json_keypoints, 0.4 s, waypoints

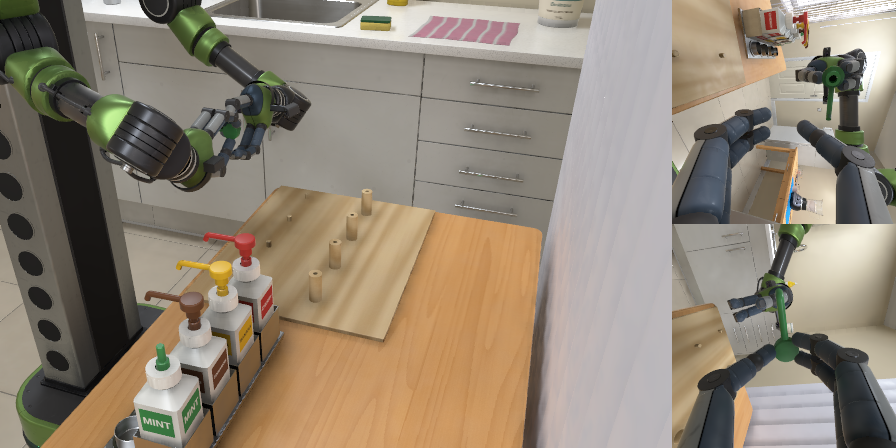R 388 -134 997, 1 100 -3, 2 3 100, 17, tips 0 -17 144, 12 17 146, -12 18 146. L 348 -51 946, -2 -97 -24, -15 -23 96, 28, tips 0 23 146, 12 -22 147, -12 -22 147. Base. Camera 856 -996 1394, -27 82 -50, 95 32 1
{"right": {"points": [387.6, -254.3, 1000.7, 388.0, -134.9, 978.5, 388.9, -133.8, 1015.4], "thumb": [0.0, -16.7, 144.1], "index": [11.5, 16.8, 145.9], "middle": [-11.5, 17.8, 145.9]}, "left": {"points": [350.0, 65.8, 974.1, 344.2, -56.3, 969.0, 351.6, -45.3, 922.7], "thumb": [0.0, 23.0, 145.6], "index": [11.5, -22.3, 147.0], "middle": [-11.5, -22.3, 146.7]}, "base": [0.0, 0.0, 0.000]}

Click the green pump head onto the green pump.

{"right": {"points": [439.1, -321.7, 1056.3, 451.6, -215.7, 1000.4, 448.3, -207.0, 1020.5], "thumb": [0.0, 0.7, 136.1], "index": [11.5, 2.2, 140.7], "middle": [-11.5, 1.9, 140.1]}, "left": {"points": [277.6, 79.1, 922.6, 261.4, -28.3, 865.9, 285.1, -2.5, 831.5], "thumb": [0.0, 23.3, 146.2], "index": [11.5, -22.8, 146.2], "middle": [-11.5, -22.2, 147.3]}, "base": [0.0, -0.1, 0.000]}
